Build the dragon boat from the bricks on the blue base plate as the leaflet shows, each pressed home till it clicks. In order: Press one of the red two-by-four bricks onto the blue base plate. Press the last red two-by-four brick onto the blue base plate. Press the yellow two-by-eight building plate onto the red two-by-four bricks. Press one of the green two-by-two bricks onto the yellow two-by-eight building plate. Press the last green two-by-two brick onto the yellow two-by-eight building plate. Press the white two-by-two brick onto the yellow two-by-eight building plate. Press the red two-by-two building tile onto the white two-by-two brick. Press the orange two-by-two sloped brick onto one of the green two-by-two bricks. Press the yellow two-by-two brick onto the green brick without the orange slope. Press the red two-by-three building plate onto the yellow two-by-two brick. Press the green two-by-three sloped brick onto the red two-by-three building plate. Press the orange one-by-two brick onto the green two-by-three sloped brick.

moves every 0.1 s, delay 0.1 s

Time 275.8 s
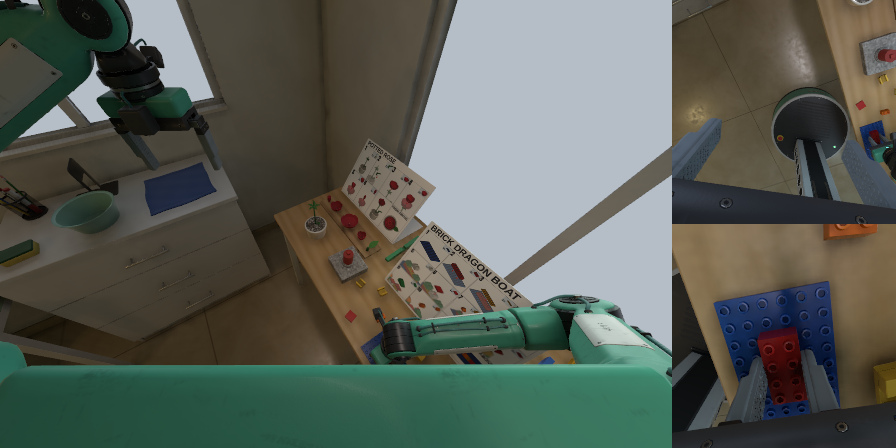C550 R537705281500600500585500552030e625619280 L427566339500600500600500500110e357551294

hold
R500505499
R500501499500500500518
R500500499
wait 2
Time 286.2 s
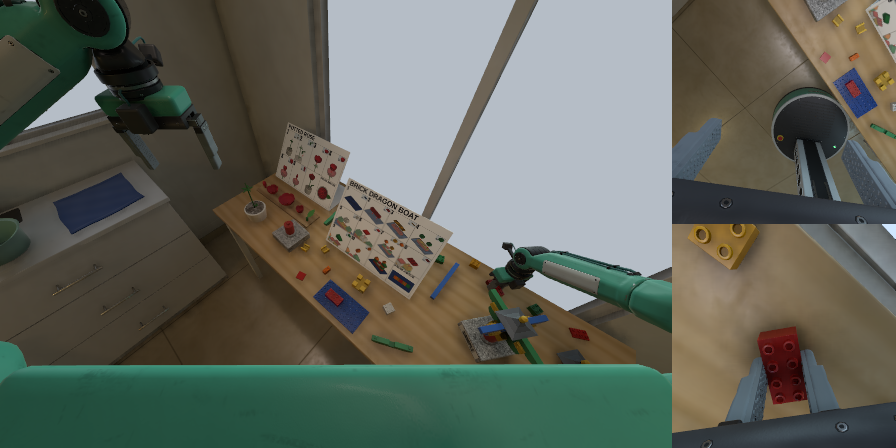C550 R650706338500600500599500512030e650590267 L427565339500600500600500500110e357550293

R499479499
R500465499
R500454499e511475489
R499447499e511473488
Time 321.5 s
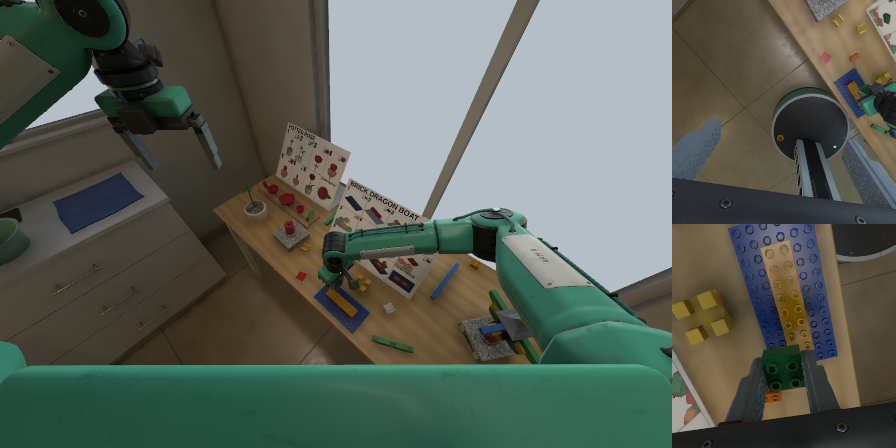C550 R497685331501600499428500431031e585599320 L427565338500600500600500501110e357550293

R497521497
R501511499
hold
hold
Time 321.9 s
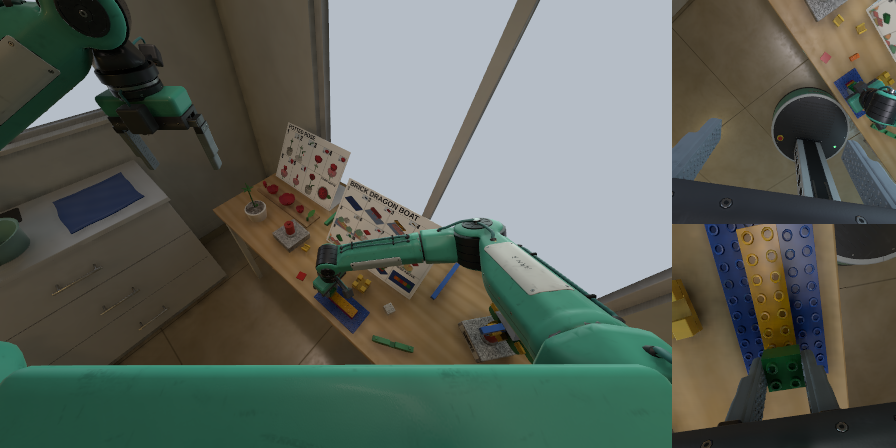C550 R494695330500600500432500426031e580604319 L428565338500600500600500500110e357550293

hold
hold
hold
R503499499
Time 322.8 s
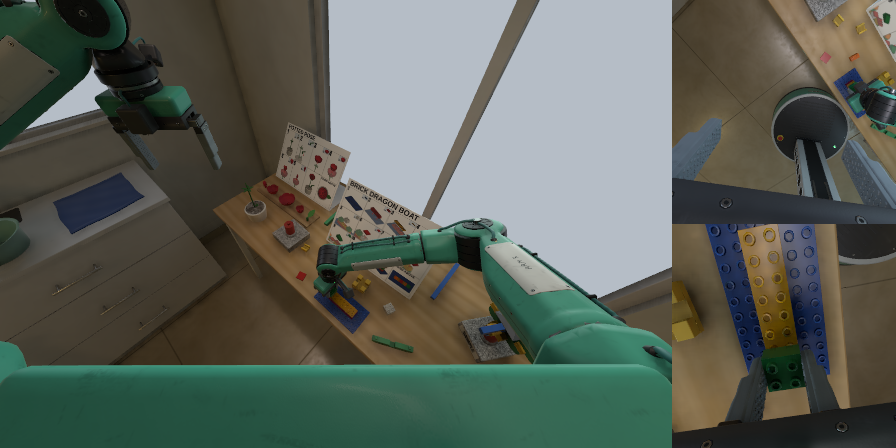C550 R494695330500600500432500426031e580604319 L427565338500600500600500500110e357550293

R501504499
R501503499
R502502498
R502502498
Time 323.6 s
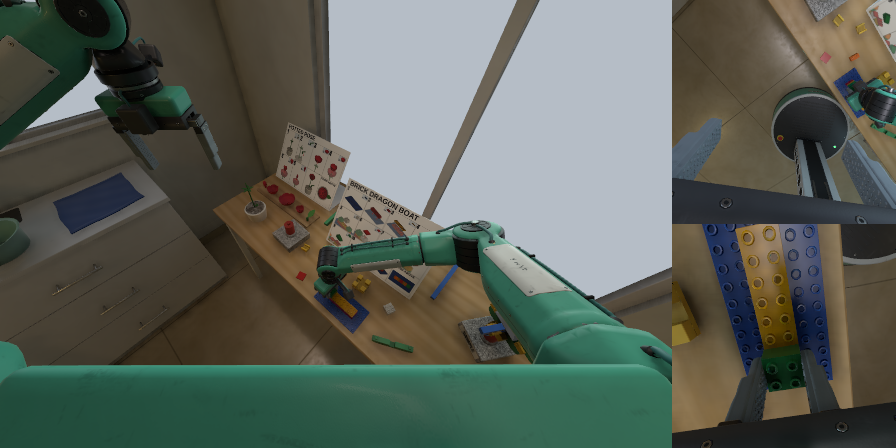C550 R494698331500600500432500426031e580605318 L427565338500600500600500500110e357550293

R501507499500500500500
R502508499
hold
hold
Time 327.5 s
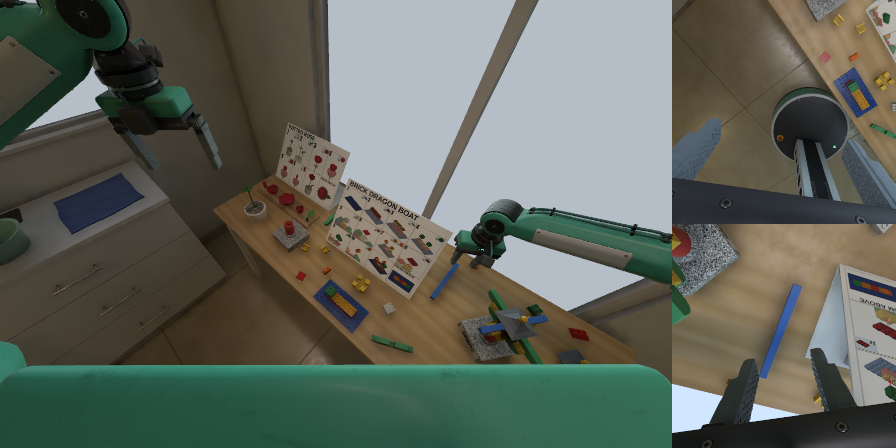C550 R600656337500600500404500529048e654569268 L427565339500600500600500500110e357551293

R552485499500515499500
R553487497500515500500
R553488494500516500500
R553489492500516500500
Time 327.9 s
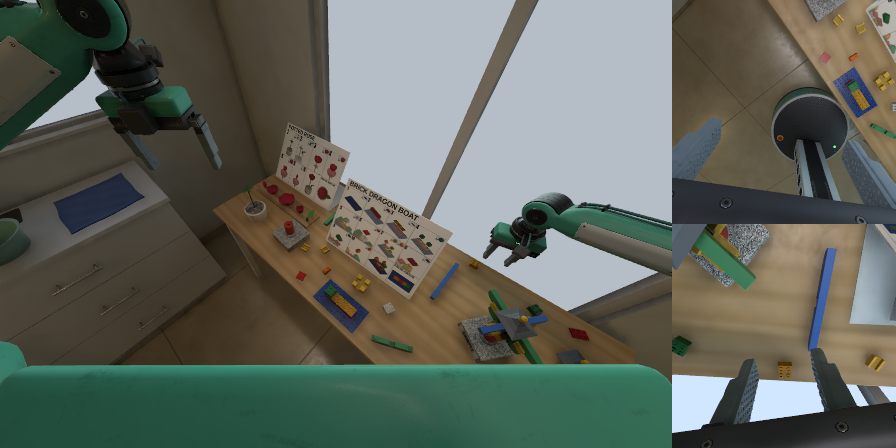C550 R623650336500600500413500550048e659565256 L427565339500600500600500500110e357551293

R552491489500515499500
R551492486500515499500
R550495483500515500500
R550497480500516500500
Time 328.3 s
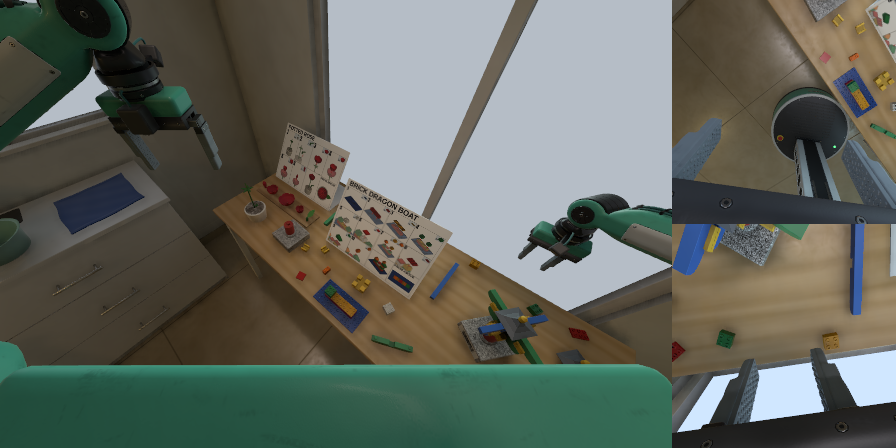C550 R646647332500600500427500568048e661561245 L427565339500600500600500500110e357551293

R549502478500516500500
R547508477500515499500
R542520479500515499500
R536531482500516500500
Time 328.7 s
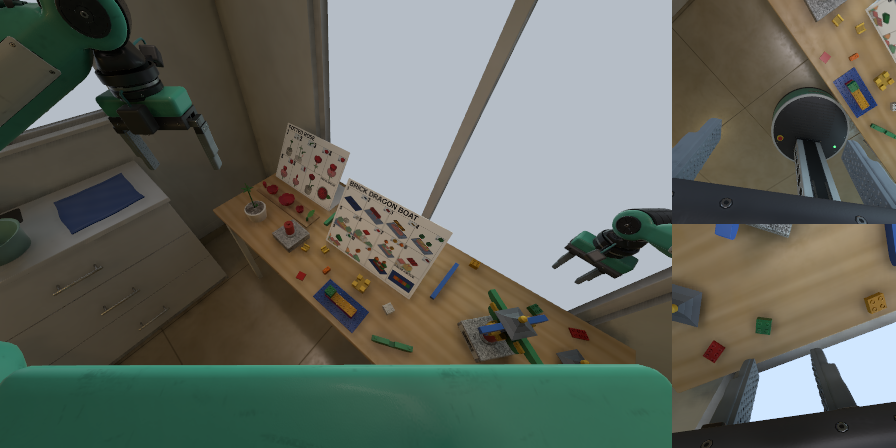C550 R667650323500600500445500583048e661559237 L427565339500600500600500500110e357551294

R526541487500516500500
R516548492501515499500
R507552496501511499500
R502552498500506499500e496517528
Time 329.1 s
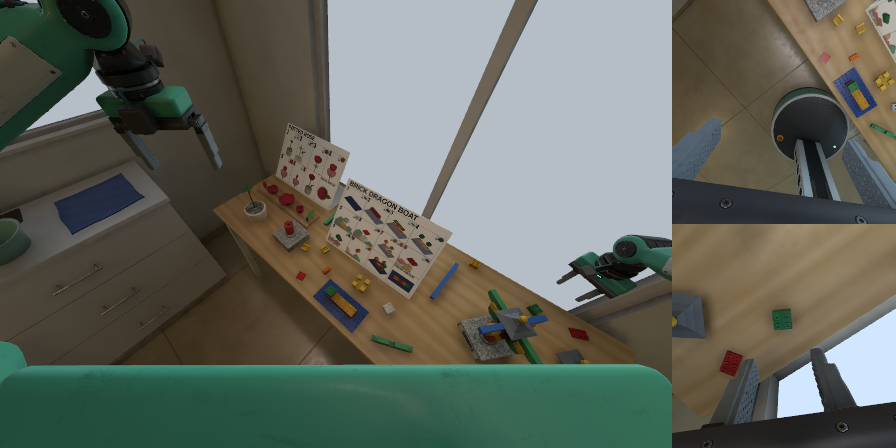C550 R677669318500600500465500594048e661561240 L427565339500600500600500500110e357551294

R499550499e494518529
R499545500e493519527
R499536498
R499522499
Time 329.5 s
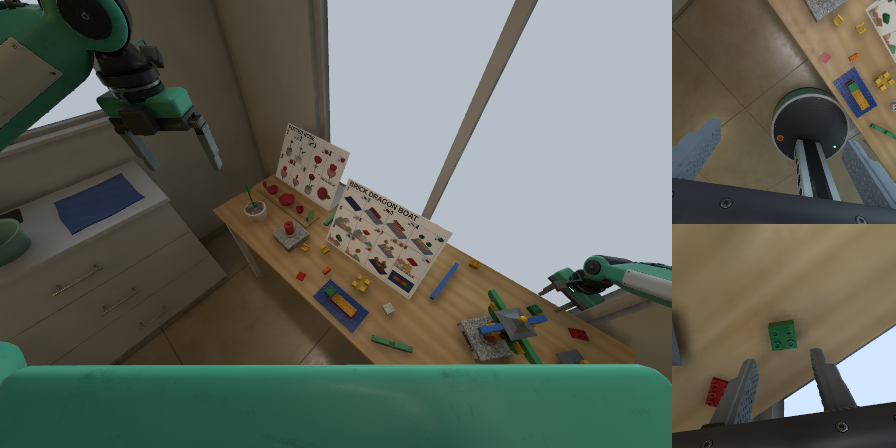C550 R677690318500600499468501595048e659569251 L427566339500600500600500501110e357551293

R498510499
hold
hold
hold
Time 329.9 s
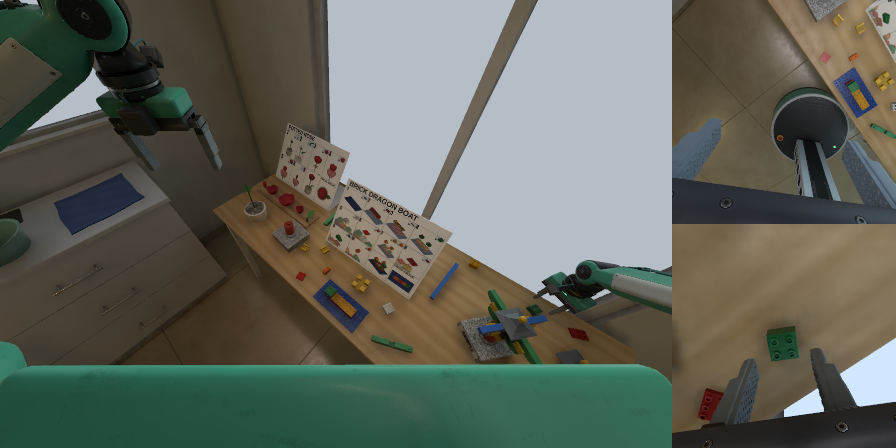C550 R677694318500600500468500595048e658573254 L427566339500600500600500501110e357551293

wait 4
R498498499
hold
hold
R499499499500501500500
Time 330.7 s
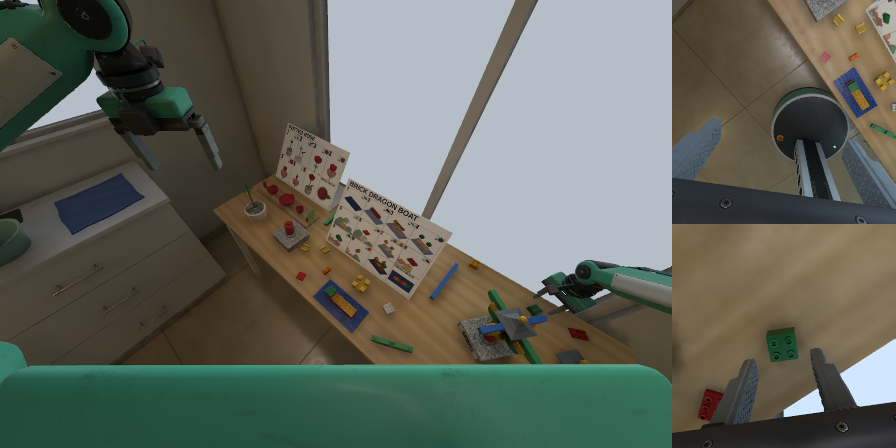C550 R677694318500600500468500595048e658573254 L427566339500600500600500500110e357551293

hold
R499502499
R500507499
R500515499500501500500
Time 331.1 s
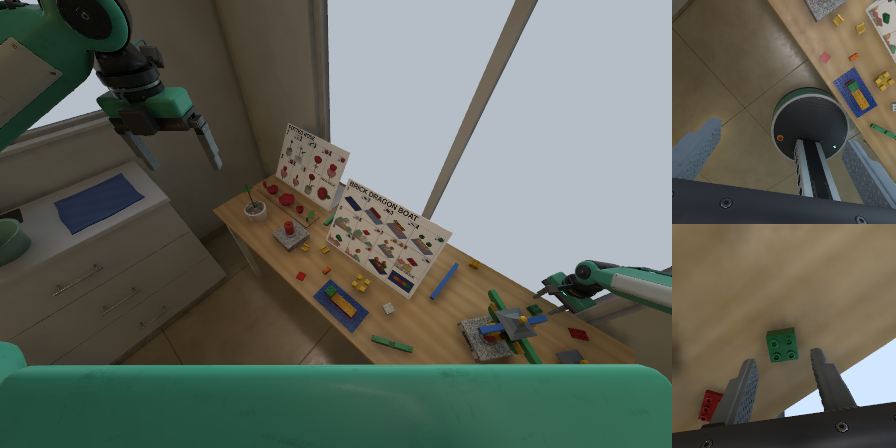C550 R677695318500600500468500595048e658573254 L427566339500600500600500500110e357551293

R500522498
R500523499
R500518499
R499511499
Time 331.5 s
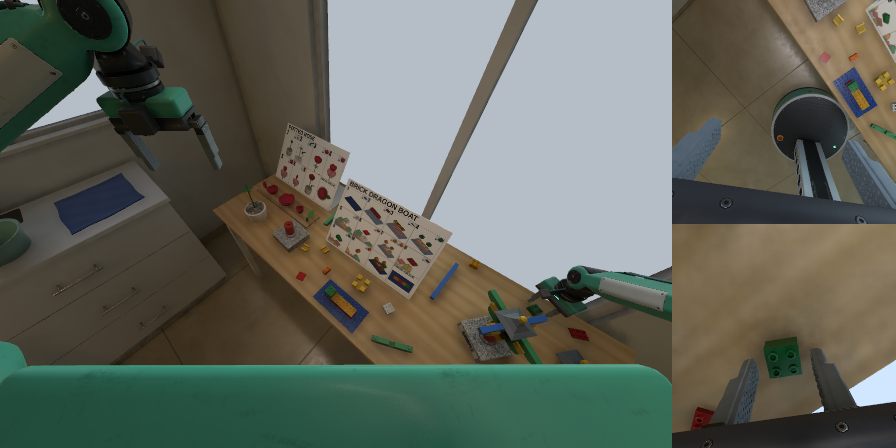C550 R677704318500600499469501595048e655580259 L427566339500600500600500500110e357551293

R499505499
R499502499
hold
hold
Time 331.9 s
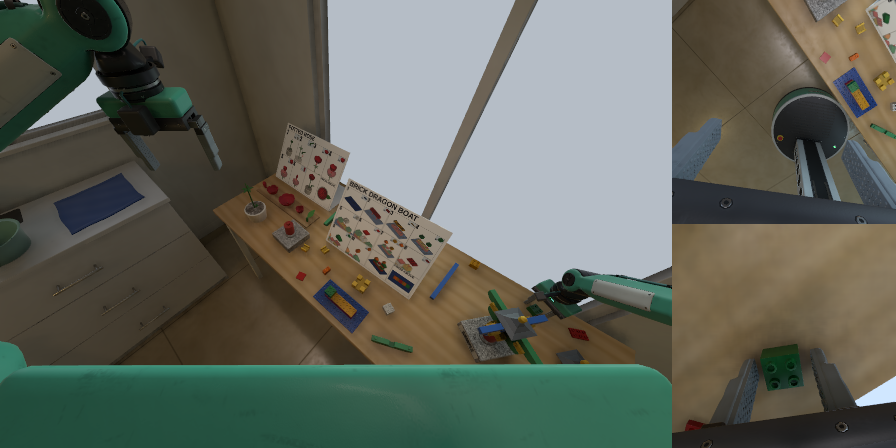C550 R677707318500600500469500595048e654581260 L427566339500600500600500501110e357551293

R499499499501500500460
R499499499501500500460
R500499499500500500460
hold
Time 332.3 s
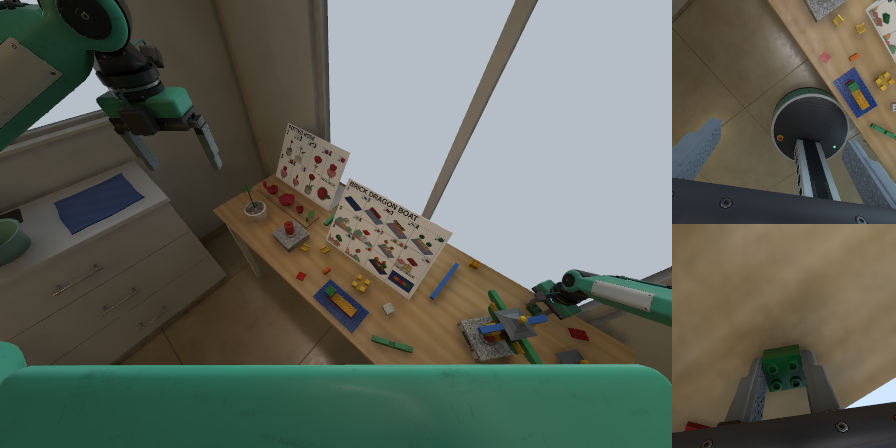C550 R677707317500600500469500595031e654581260 L427566339500600500600500501110e357551293

hold
hold
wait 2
R499489499
R499477499
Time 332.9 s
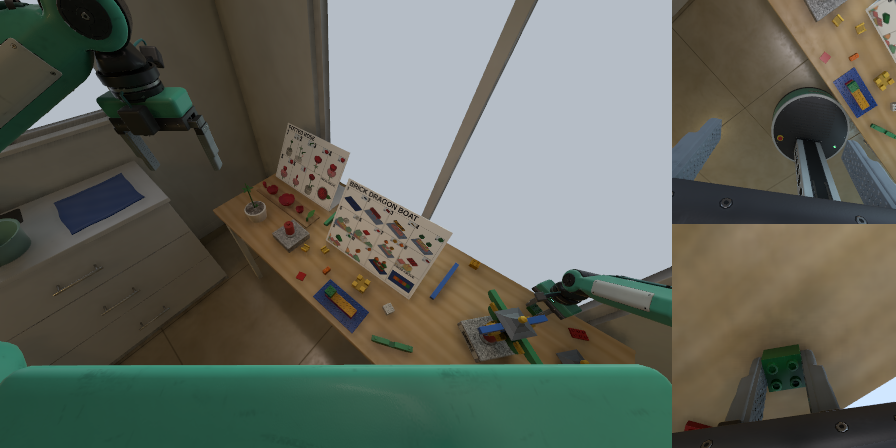C550 R677707318500600500469500595031e654582260 L427566339500600500600500500110e357551293

R499463499
R499453499
R499445498
R499443498
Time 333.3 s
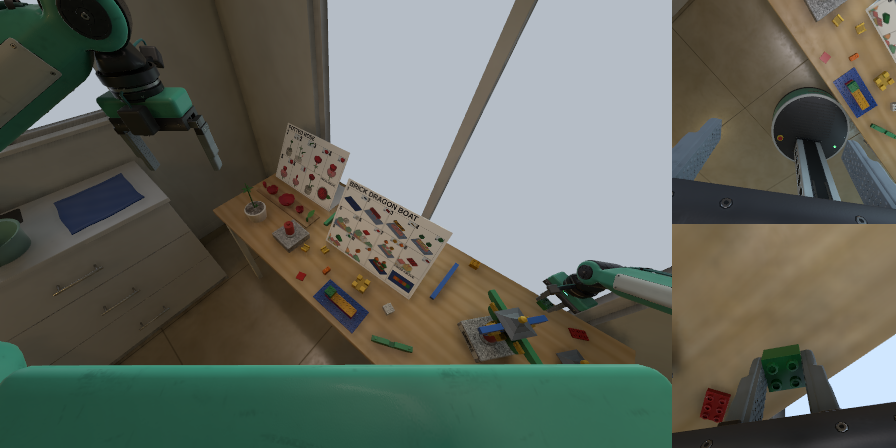C550 R677688317500600500469500595031e659569250 L427566339500600500600500501110e357551293

R499443499
R499443499500501500500
R498442499500503500500
R496443499500506500500
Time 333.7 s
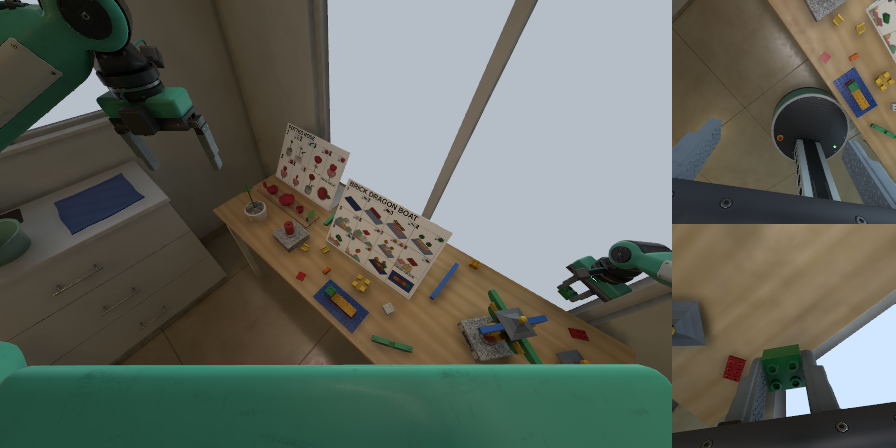C550 R677667317500600500470500596031e661562241 L427566339500600500600500500110e357551294

R492443499500508500500
R485445499499508500500e501493480
R473451498499508501500e500498483
R462459498500508501500e500499487
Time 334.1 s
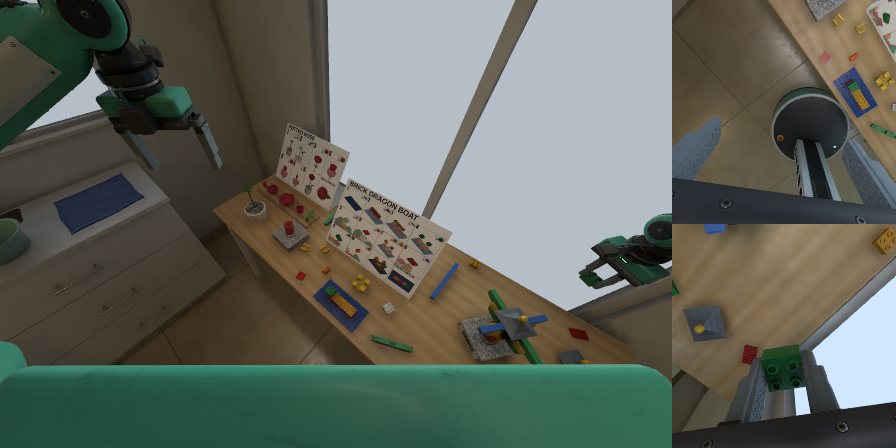C550 R673643318501600500481500598031e661555231 L427565339500600500600500500110e357550294

R453471499500508500500e501498493
R446482498500509500500e501500500
R444491498499509500500
R442496498499508501500
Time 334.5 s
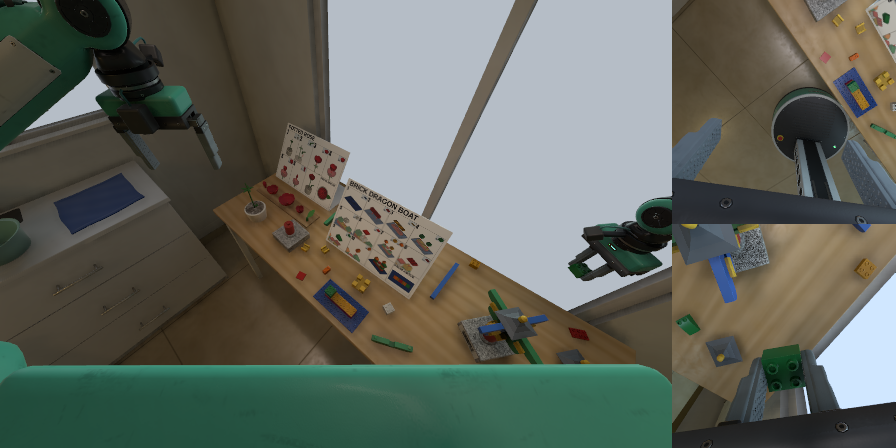C550 R653632317501600500494500600031e661555226 L427565339500600500600500500110e357551294

R442499499500508501500
R442500498500508501500
R442501498500508500500
R442501498500509500500
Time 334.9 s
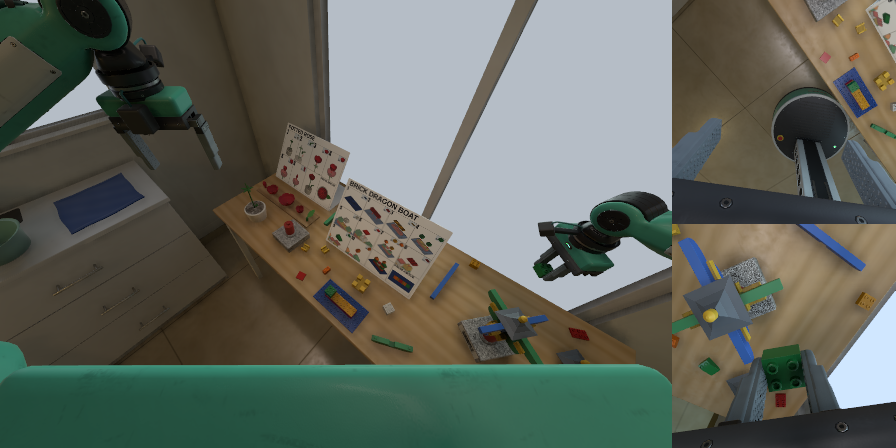C550 R629632317500600500506500600031e661556230 L427565339500600500600500501110e357551294

R443503498500509500500
R444506498500508501500
R444510498501508501500
R445513498501508500500e493510544
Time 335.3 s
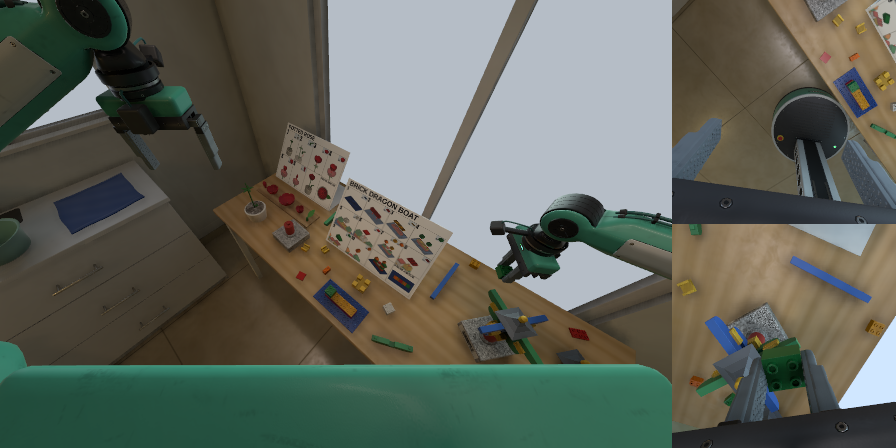C550 R601635316500600500520500598031e661561246 L427565339500600500600500500110e357551294

R446516498500508500500e491513546
R447517499500509500500e487516549
R448521498500509501500
R448524498500508500500
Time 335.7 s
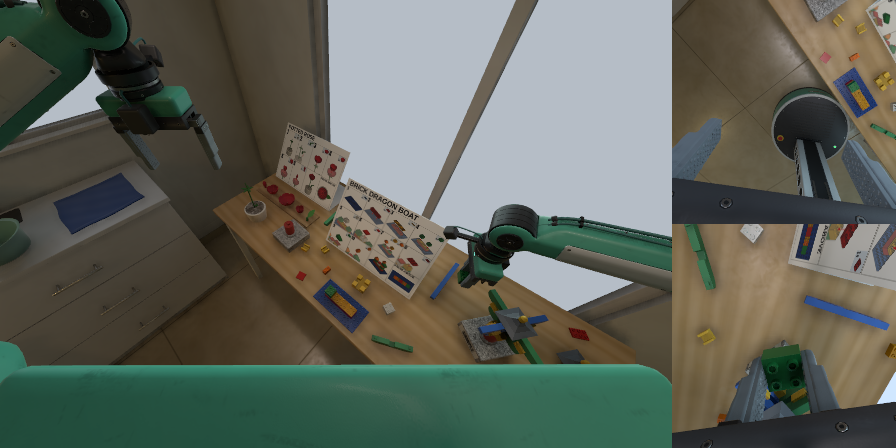C550 R579643316500600500532500595031e655568266 L427565339500600500600500500110e357551294

R450527498500508500500
R452528499501509500500
R453529498501509501500
R452529498500508501500
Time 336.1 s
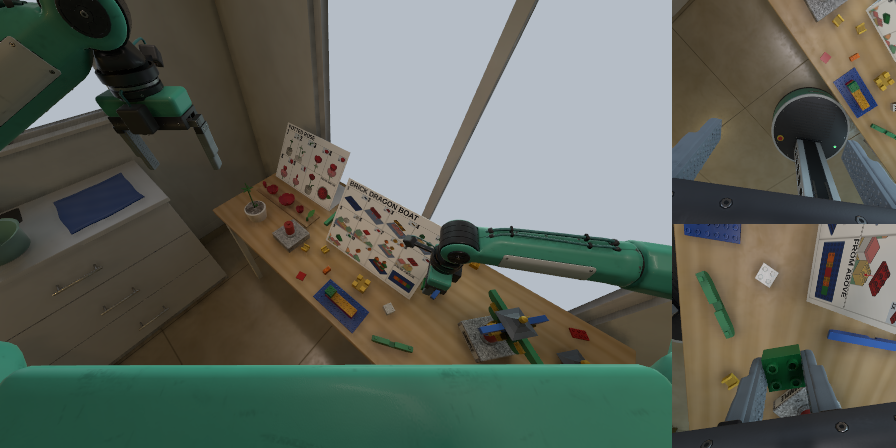C550 R561653315501600500542500591031e647576281 L427565339500600500600500501110e357551293

R452529498500508501500e463530536
R452529498501508500500e460530533
R452530498501508500500e458532529
R453529498500508500500e457532524
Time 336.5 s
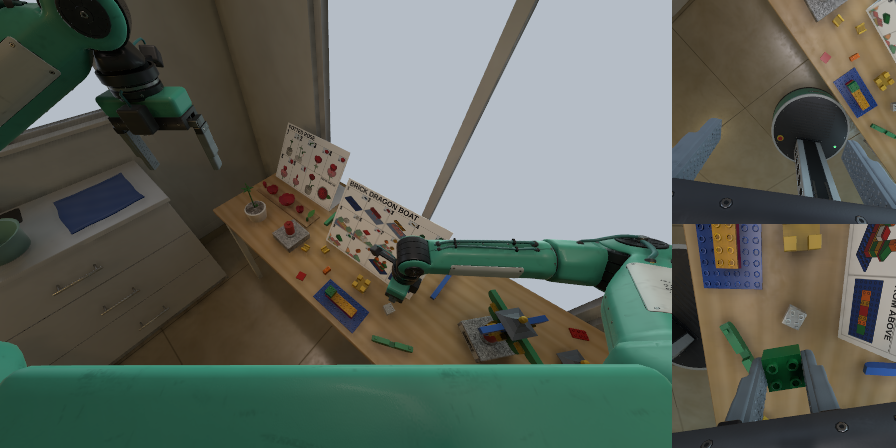C550 R540666315501600500553500585031e632590296 L427566339500600500600500501110e357551293

R453530499500509501500e456531520
R454530499501509501500e456531515
R457532498501508500500
R464530498501507500500
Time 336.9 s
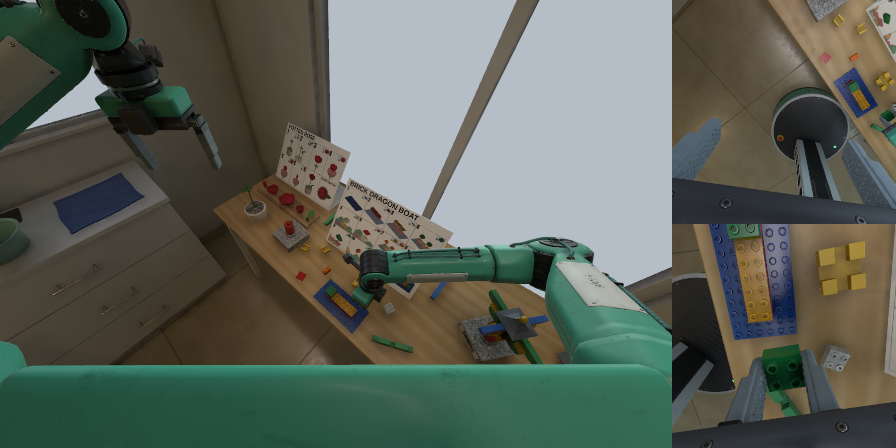C550 R520679315500600500563500577031e613603305 L427565338500600500600500500110e357550293

R477526498
R491521498500502501500
R499512499
hold
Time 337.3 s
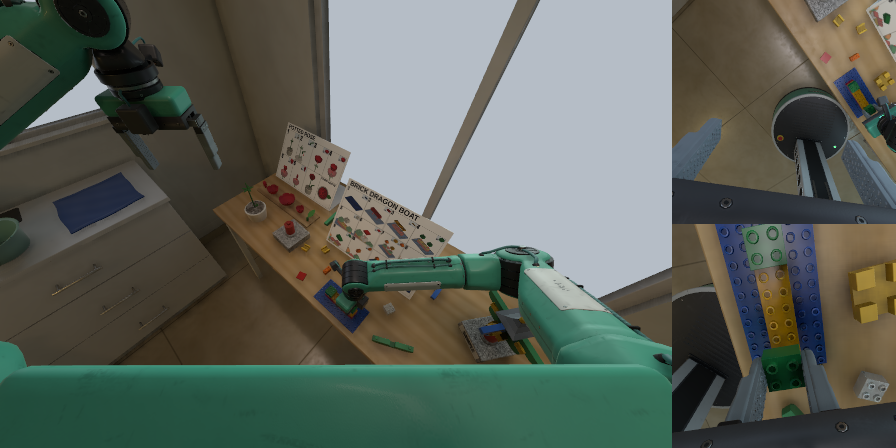C550 R512690314500600500568500574031e603612305 L427565338500600500600500500110e358550293

hold
hold
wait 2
R502500499
R503500499
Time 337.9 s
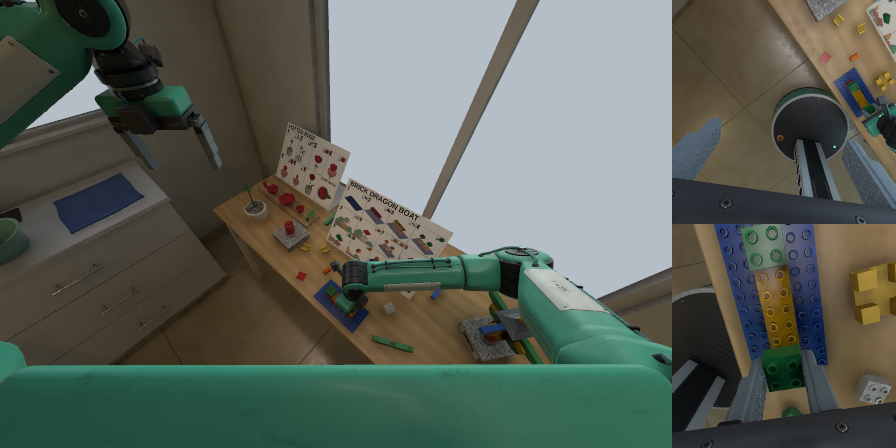C550 R512690314500600500567500574031e602613305 L427565339500600500600500500110e357550293

hold
hold
hold
R500506500
R499512501
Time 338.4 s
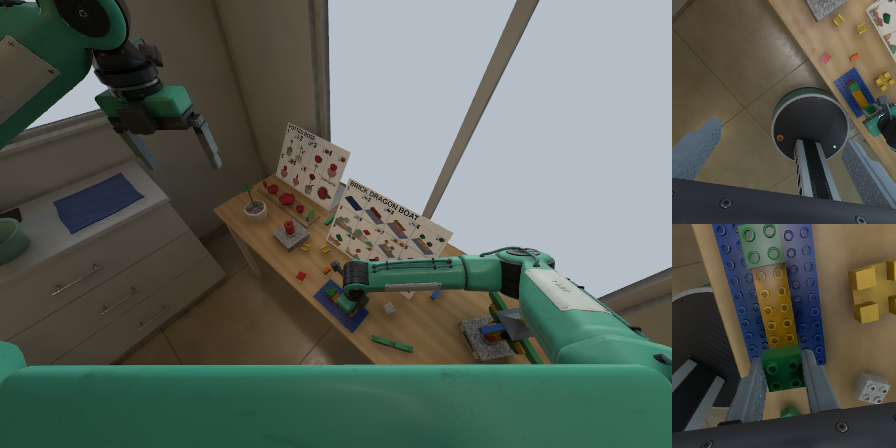C550 R512690314500600500567500574031e603613305 L427565339500600500600500500110e357550293

R499515500501501500500
R500514500
R500509500
R500504500
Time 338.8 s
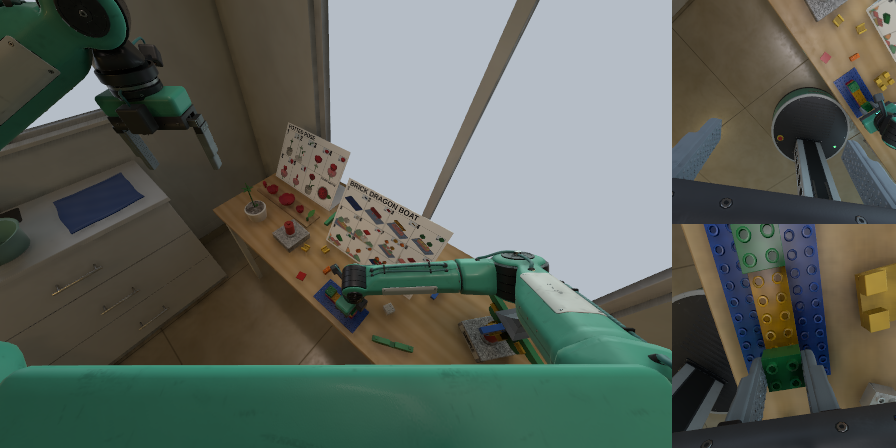C550 R512697315500600500568500573031e601616304 L427565339500600500600500501110e357550293

R501501499
R502501498
R502503498
R501505499
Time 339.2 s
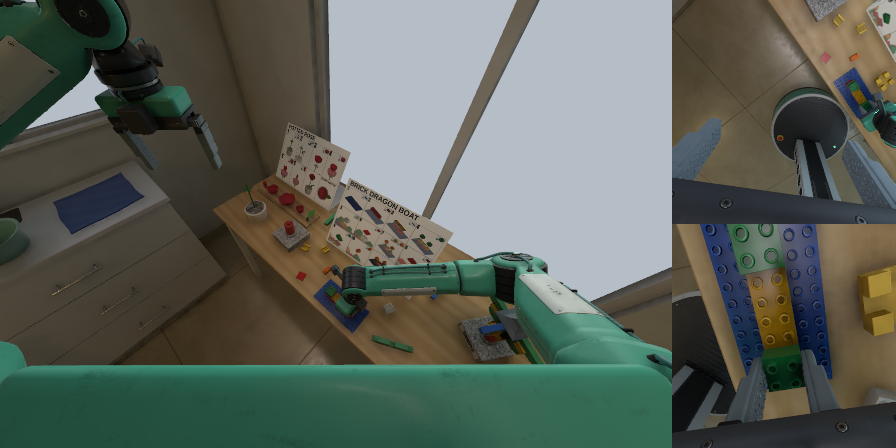C550 R512698315500600501568500573031e601616303 L427565339500600500600500500110e357550293

R501507499
R501508499
hold
hold
